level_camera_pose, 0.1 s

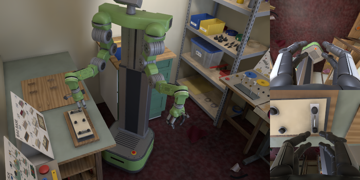R -330 1125 1282, 16 98 8, -43 0 90, 22, tips 19 -19 147, 18 19 147, -18 18 147, -18 -19 147. L 304 1086 1100, 0 100 0, -83 0 -56, 40, tips 18 28 147, 18 -28 146, -18 -28 146, -18 28 146. Base. Camera 2031, 3 60 80, 100 -4 0
R418781571516598508457500590022t500500500i500500500m500500500r500500500 L576771525500600500417500444040t500500500i500500500m500500500r500500500 B500500500

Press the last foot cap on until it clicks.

R418781571516598508457500590023i500501500m500501500r500499500 L576772525500600500417500444040
